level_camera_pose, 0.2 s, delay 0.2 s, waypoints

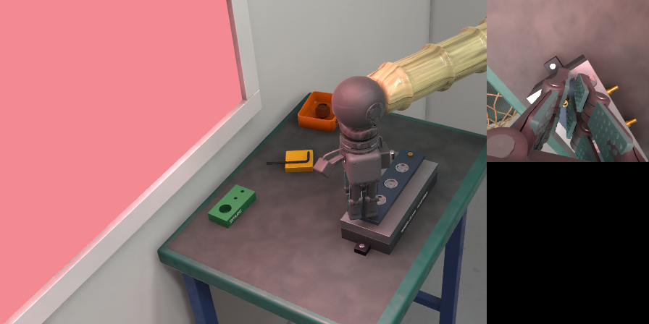R 104 856 903, 0 100 0, -10 0 99, 9. Camera 1746, -8 62 78, 99 13 0
R526714476500600500490500599009

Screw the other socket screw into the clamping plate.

R526714477500600500513500599000
